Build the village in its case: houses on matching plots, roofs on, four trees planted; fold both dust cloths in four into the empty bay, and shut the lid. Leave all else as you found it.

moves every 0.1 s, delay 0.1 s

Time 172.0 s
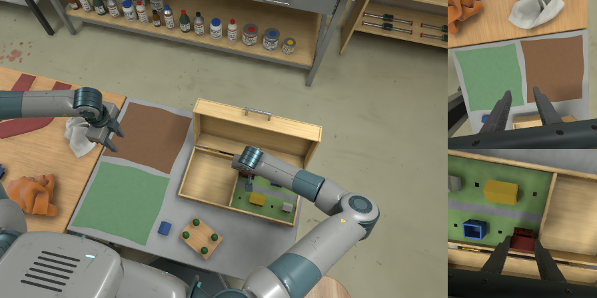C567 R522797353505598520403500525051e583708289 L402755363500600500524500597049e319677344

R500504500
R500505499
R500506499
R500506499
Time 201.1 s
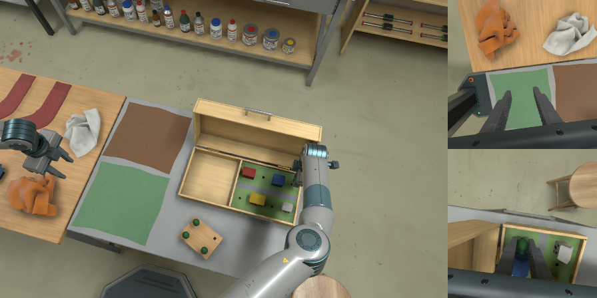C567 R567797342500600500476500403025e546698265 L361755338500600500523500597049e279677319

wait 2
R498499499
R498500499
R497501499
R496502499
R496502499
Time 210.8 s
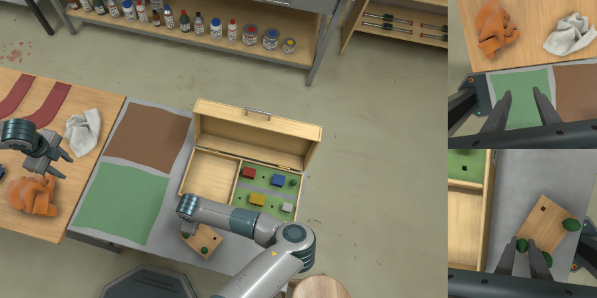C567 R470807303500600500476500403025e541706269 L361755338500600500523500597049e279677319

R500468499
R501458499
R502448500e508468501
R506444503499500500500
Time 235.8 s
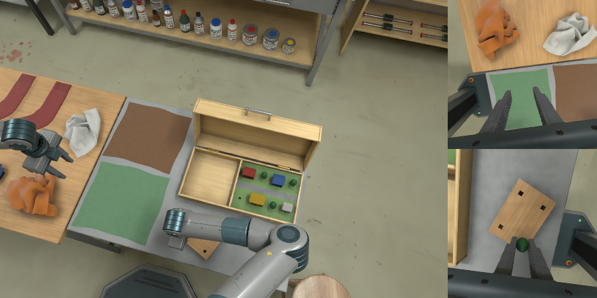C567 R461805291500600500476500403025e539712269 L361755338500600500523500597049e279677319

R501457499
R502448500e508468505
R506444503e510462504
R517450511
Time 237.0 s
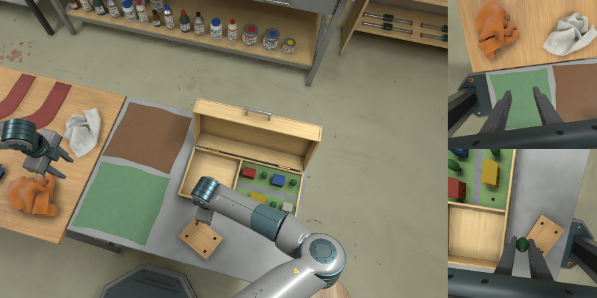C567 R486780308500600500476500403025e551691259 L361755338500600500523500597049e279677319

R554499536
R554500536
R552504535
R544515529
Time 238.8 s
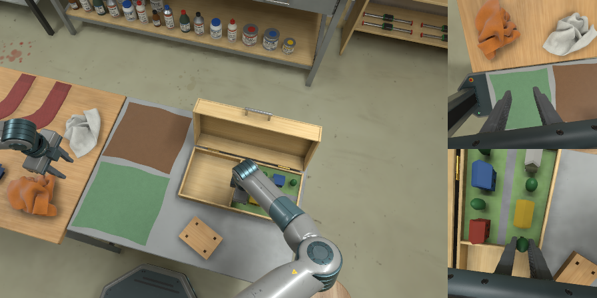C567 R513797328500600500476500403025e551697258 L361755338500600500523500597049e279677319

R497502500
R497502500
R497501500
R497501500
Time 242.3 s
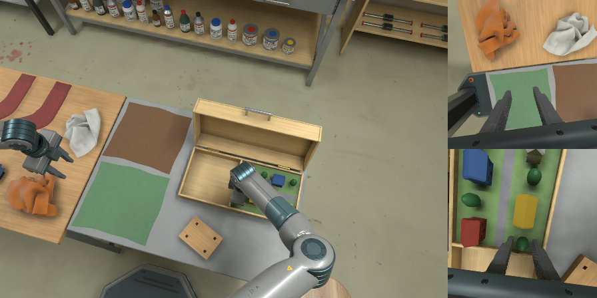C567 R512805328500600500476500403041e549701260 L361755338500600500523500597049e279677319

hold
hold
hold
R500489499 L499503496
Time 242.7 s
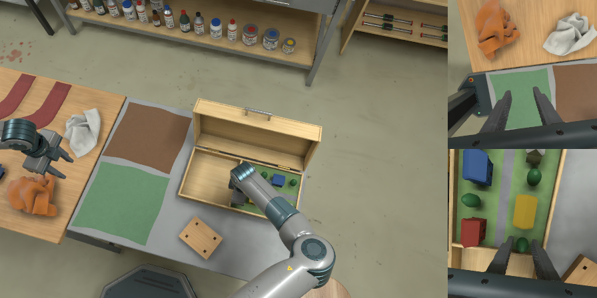C567 R512805328500600500476500403041e549701260 L361755338500600500523500597049e279677319

R499478499 L498507492
R499463499 L497513487
R496455497 L496518483
R482455493 L495523480
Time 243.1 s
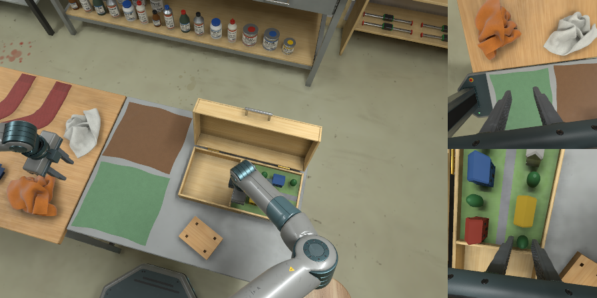C567 R512798328500600500476500403041e551697259 L361757336500600500523500597049e278679318

R465464486500500500503 L494525478
R449478481 L494527477
R439490477e490499517 L494528476
R434498475 L494528476
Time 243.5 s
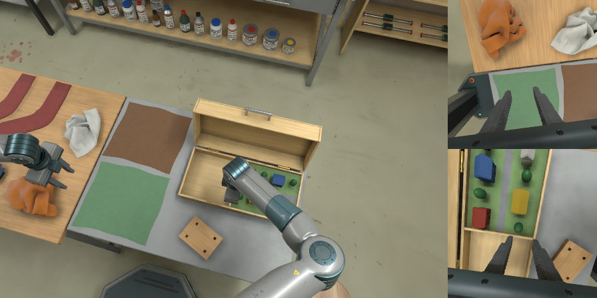C567 R502788324500600501476501403044e550694260 L359765330500600500523500597049e276683317

R433502474 L494528476500501500500
R432503474 L494528475
R432504474499500500503 L494528475
R431504474 L494528475e498514496
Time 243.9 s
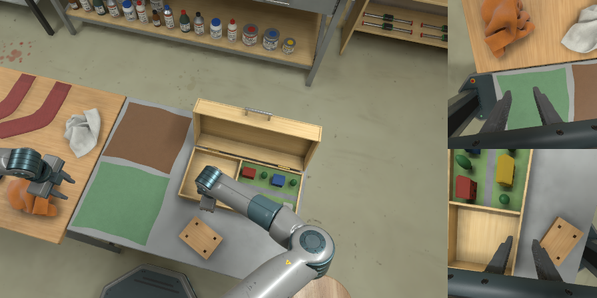C567 R481788317500600501476501403044e545697268 L357774323500600500524500597049e275689315

R431504474 L494528476
R432504474500500501500 L495528476
R432504474 L495529477
R432504474e458520534 L496530479
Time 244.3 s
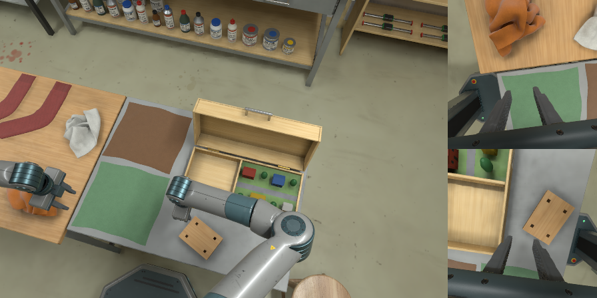C567 R463790310501600500475500403047e537701275 L356782317500600500524500597049e274692314

R432503474500500500503e454520535 L496532481
R432504474e449520535 L497534484
R433505473 L497535488
R434509474 L498535491
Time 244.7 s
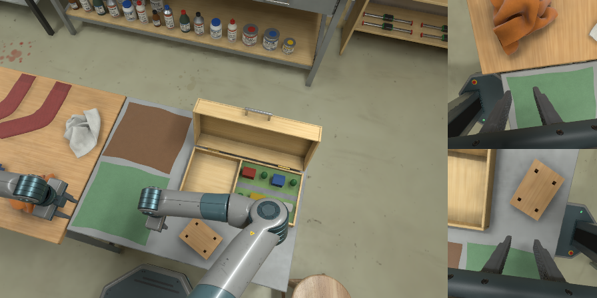C567 R442791302500600500475500403050e523707286 L355792311500600500524500597049e274698312

R438516475 L499535494
R449528480 L500534496
R464540486 L501532498
R480545491 L501529499e508513502
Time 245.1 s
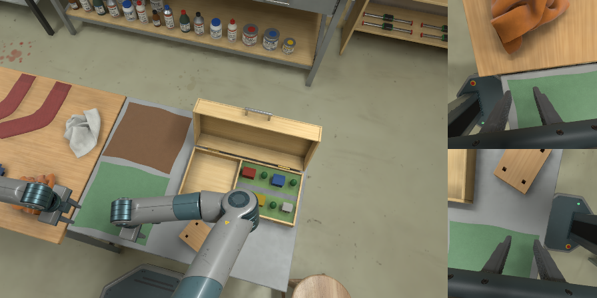C567 R421797294501600500475500403050e503719294 L354804309500600500524500597049e276706311

R491545495 L501525499
R497538497 L501519499
R500529499 L501514498
R501518499 L500509498
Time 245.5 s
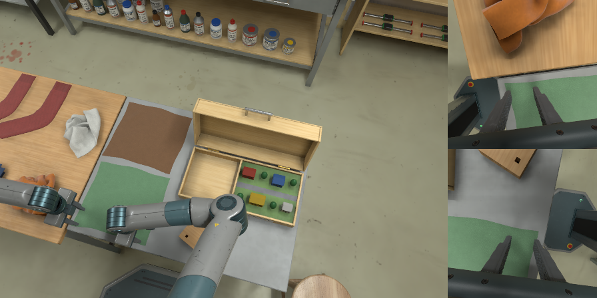C567 R417809293501600500475500403050e500725292 L354812309500600500524500597049e278708312

R500509499
hold
hold
L501499499
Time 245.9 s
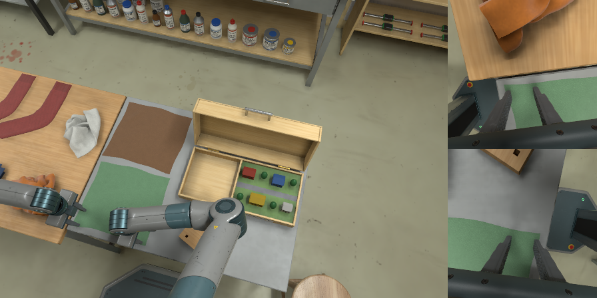C567 R417814293500600500475500403050e500728290 L354814309500600500524500597049e278709312

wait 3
R502499499
L501499499
hold
hold
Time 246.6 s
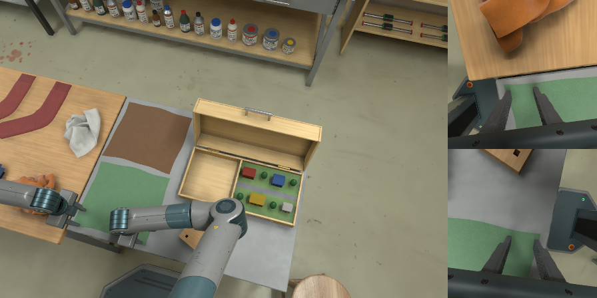C567 R418814293500600500475500403050e500728290 L354814309500600500524500597049e278709312

L501499499
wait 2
R501501499
R501502499 L501501499
R501504499 L501503499
R501505499 L501504499
R500505499 L501504499
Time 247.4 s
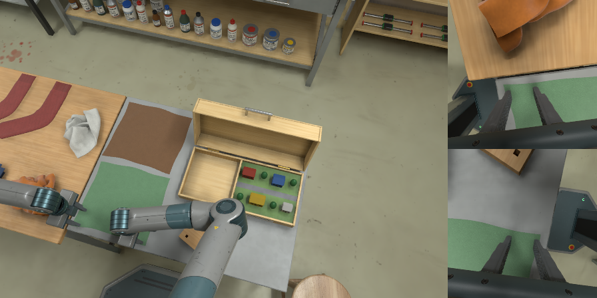C567 R418815293500600500475500403050e500728290 L354815309500600500524500597049e278710312

R500504499 L500504499
L500504499
R500503499 L500503499
R500502499500500500492 L500502499500501500493
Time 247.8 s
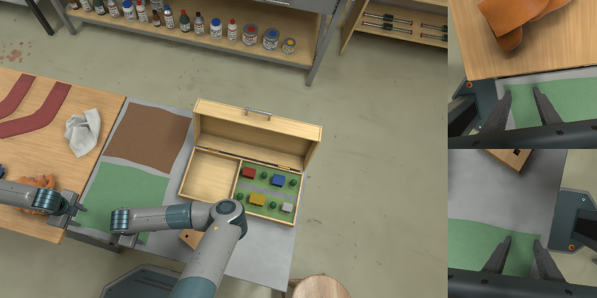C567 R418815293500600500475500403050e500728290 L354815309500600500524500597049e279710312

hold
hold
L500501499
R501501499500500501495 L500501499500500500495
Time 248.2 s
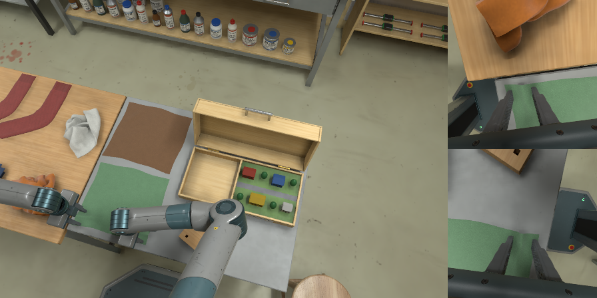C567 R418815293500600500476500403042e500729290 L354815309500600500525500597042e278710312

hold
hold
hold
R501502498501500500493 L500501499500500500493
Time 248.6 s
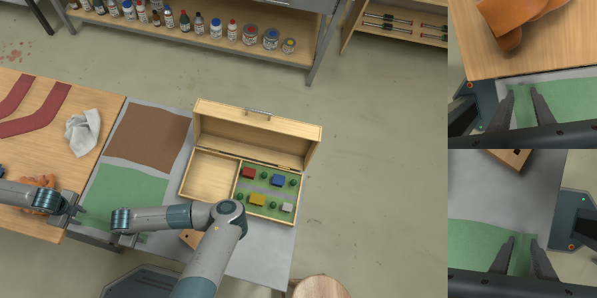C567 R418815293500600500476500403037e500729290 L354815309500600500525500597037e278710312

hold
hold
hold
R501502498500500500494 L500502499501500500494
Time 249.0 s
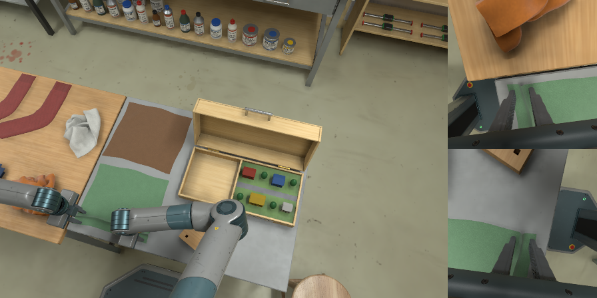C567 R418815293500600501476501403030e500729290 L354815309500600500525500597030e278710312

hold
R501502499
L501501499
R501502499500500500494 L501501499500500500494
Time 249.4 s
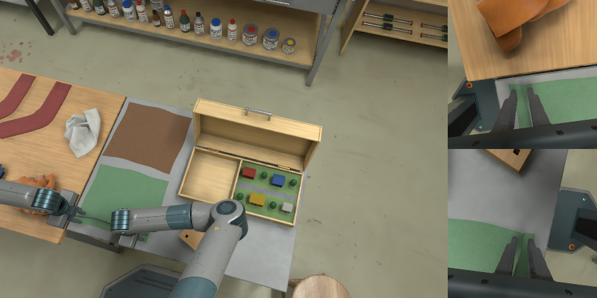C567 R418815293500600500476500403024e500729289 L354815309500600500525500597025e278710312

hold
hold
L500502499
R501501499500500500494 L500502499500500500494
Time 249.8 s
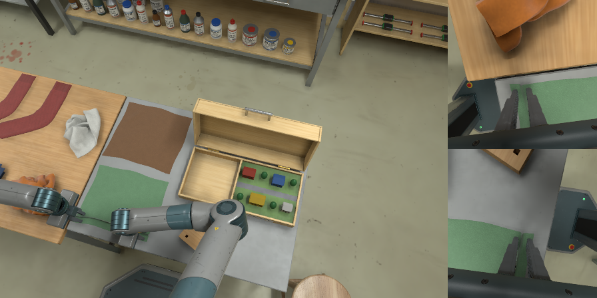C567 R418815293500600500476500403019e500729289 L354815309500600500525500597019e278710312

L500501499
R501502499
hold
R501502499500500500495 L500502499500500500495
hold
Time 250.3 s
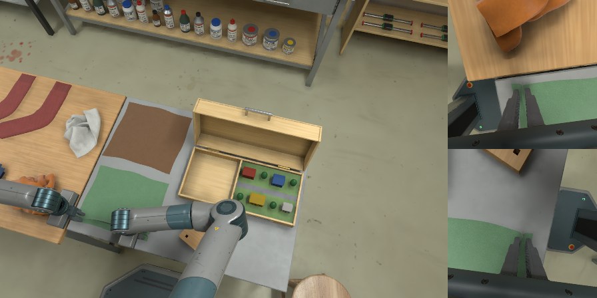C567 R418815293500600500476500403010e500729290 L354815309500600500525500597007e278710312

hold
hold
R501502499500500500495 L500501498500500500495
R501502499500500500495
L500502498
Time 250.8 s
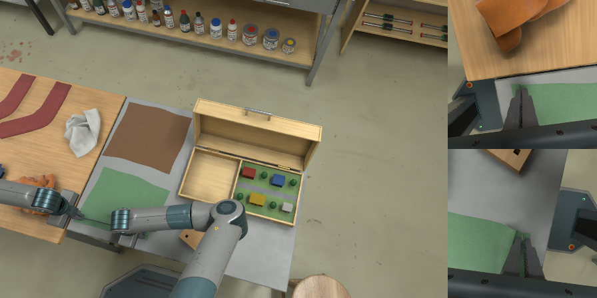C567 R418815293500600500476500403008e500729290 L354815309500600500525500597002e278710312

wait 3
L500501498
hold
hold
R501495500 L500495499
R502488501 L501487500
R502477502 L501477502500499501500
R503469503 L502467504
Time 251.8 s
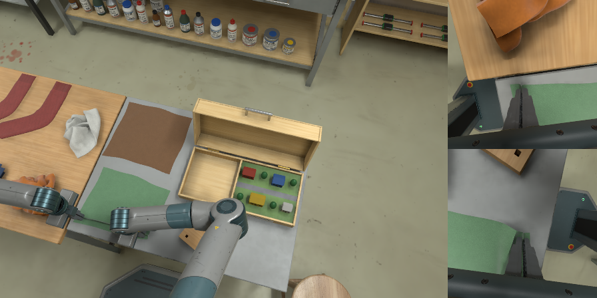C567 R418812293500600500476500403002e501727290 L354813309501600500525500597002e278709312

R503461505 L502460506
R503455506 L502455506
R503452507 L502452507e496473505
R503451507 L502451507e496472505
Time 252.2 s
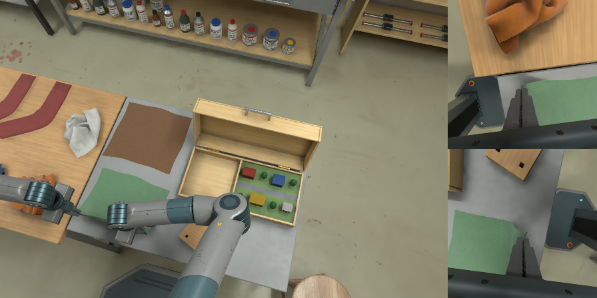C567 R418802295500600500476500403002e502722292 L355802311500600500524500597002e276704312

R503451508 L503450508e497470506
R503451508 L503451508
R503451508 L503451508
R503451507 L503451508
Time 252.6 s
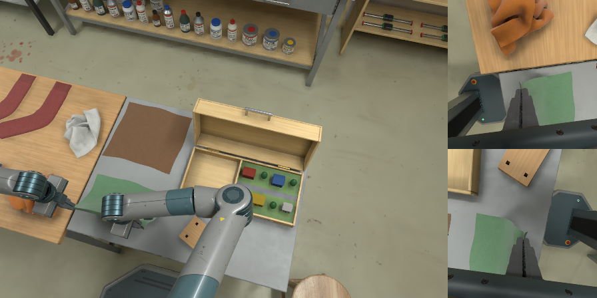C567 R419787298500600500476500403002e504713296 L356787314500600500524500597002e275696313

R504451508 L503451507
R504451508 L503451508
R503453507 L503453507
R503456507e501467507 L503455507
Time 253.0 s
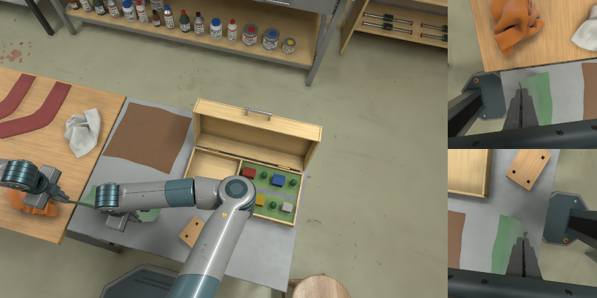C567 R420772301500600500476500403002e505703299 L356772317500600500524500597002e274688314

R503461506 L503460506
R502466505 L502465505
R502473504 L502472504e501484502
R502479503 L502479503e501487502
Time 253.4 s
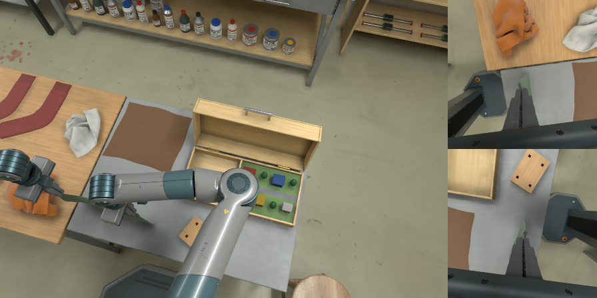C567 R420760303500600500476500403002e505694300 L357760319500600500524500597002e273682314

R502487501 L501486501e500490501
hold
R501496499
hold
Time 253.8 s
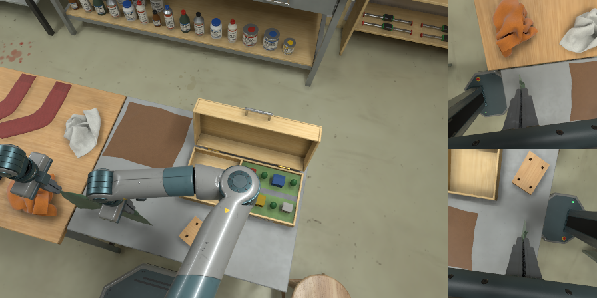C567 R421756304500600500476500403002e505690301 L357756320500600500524500597002e273678314

L501499499
hold
hold
hold
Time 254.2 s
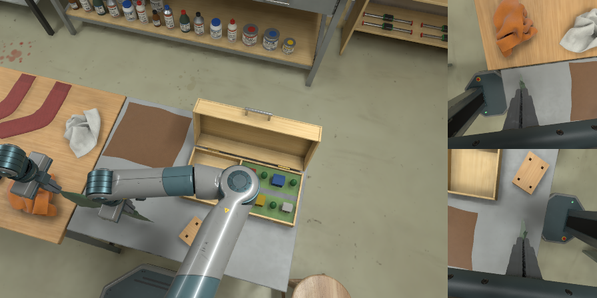C567 R421756304500600500476500403002e505690301 L357756320500600500524500597002e273678314

hold
hold
hold
hold
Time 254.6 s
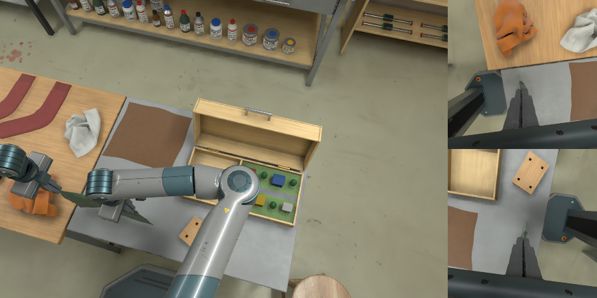C567 R421756304500600500476500403002e505690301 L357756320500600500524500597002e273678314

hold
hold
hold
R502505501500501500500 L501504501
R503510504 L502509504
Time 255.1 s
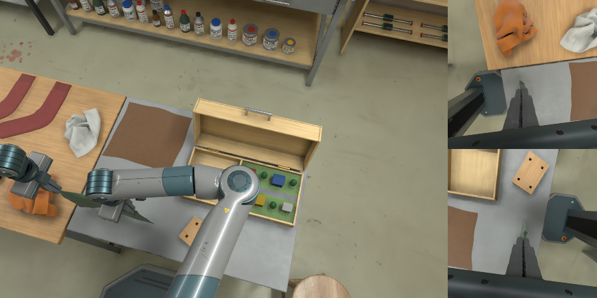C567 R421756304500600500476500403002e505690301 L357756320500600500524500597002e273678314

R504517509 L503516509501501500500
R505521514 L505520514
R506524520 L506524520
R507526523 L507525524
